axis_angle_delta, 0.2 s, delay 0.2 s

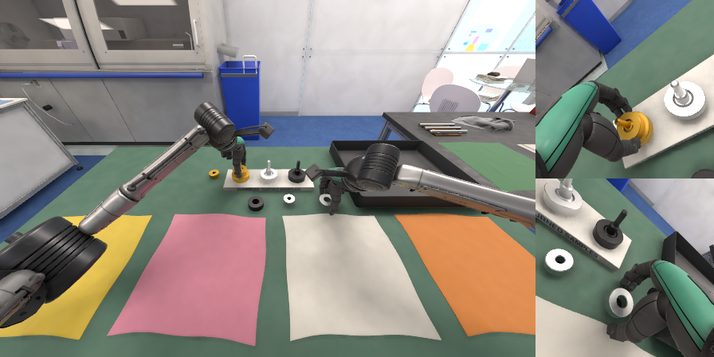R 531 -172 17, 0 0 -100, 100 -1 0, 62, tips 15 9 124, 23 86 126, 6 85 126, -10 40 66, -22 39 60. L 631 87 54, 1 0 -100, -100 0 -1, 38, tips 16 -18 125, 24 -72 126, 6 -71 126, -10 -43 56, -22 -42 50. Base. Head 0 28. Camera 190 0 396, 75 0 -66, 0 -100 0

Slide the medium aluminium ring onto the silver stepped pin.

right position: 0.0 0.0 -0.1; gripper: 2.4; thumb: 0.0 1.8 0.0; index: 0.0 -1.9 0.0; middle: 0.0 -1.4 0.0; ring: 0.0 0.0 0.0; little: 0.0 0.0 -0.1
left position: 0.0 0.1 -0.1; gripper: 4.4; thumb: 0.0 0.4 0.0; index: 0.0 -0.2 0.0; middle: 0.0 -0.4 0.0; ring: 0.0 0.0 0.0; little: 0.0 0.0 0.0
base: 0.0 0.0 0.0
